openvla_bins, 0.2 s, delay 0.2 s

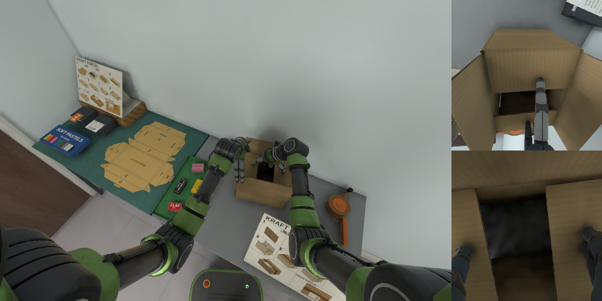R 211 81 962, 5 45 89, 96 21 -16, 126, tips 0 -77 145, 12 74 146, -12 75 146. L 91 48 899, 29 49 82, 26 -87 42, 126, tips 0 102 127, 12 -102 129, -12 -102 129. Base. Camera 1033, 0 -59 -81

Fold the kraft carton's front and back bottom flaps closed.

128 128 128 128 128 128 255 128 128 128 128 128 128 128 128 128 132 118 136 128 128 128 255 128 128 128 128 128 128 128 128 128 128 128 128
